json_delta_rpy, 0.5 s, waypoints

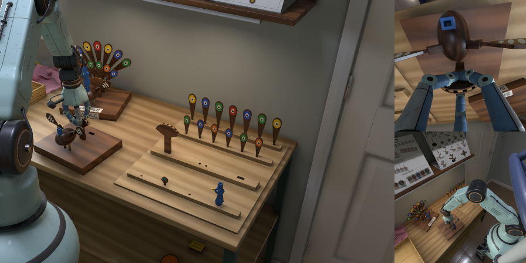R 464 230 107, 4 -1 -100, 66 75 2, 5, tips 0 -10 144, 6 -1 143, -12 8 146. Base. Camera -460 -699 919, 74 37 -56, 47 -88 3

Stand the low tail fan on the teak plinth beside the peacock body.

{"arm": {"position": {"x": 0.1, "y": 0.0, "z": -8.6}, "grip": 0.10, "thumb": {"thumb_x": 0.0, "thumb_y": 16.1, "thumb_z": -10.0}, "index": {"index_x": -24.0, "index_y": -8.7, "index_z": -17.9}, "middle": {"middle_x": 28.0, "middle_y": -18.8, "middle_z": -22.0}}}
